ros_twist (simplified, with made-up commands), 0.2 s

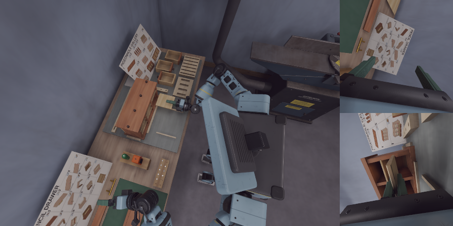R 535 -285 98, 100 -1 0, 0 0 -100, 7. L 598 383 342, 84 28 -46, 44 15 89, 110. Base. Camera 338 213 1182, 13 -36 -92, -96 -28 -3

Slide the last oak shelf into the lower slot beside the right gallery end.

right_twist: {linear: {x: 0.012, y: 0.027, z: -0.011}, angular: {x: 0.00, y: 0.00, z: 0.00}}
right_gripper: {position: 0.000}
left_twist: {linear: {x: 0.000, y: 0.000, z: 0.000}, angular: {x: 0.00, y: 0.00, z: 0.00}}
left_gripper: {position: 0.110}
cmd_vel: {linear: {x: 0.000, y: 0.000}, angular: {z: 0.00}}
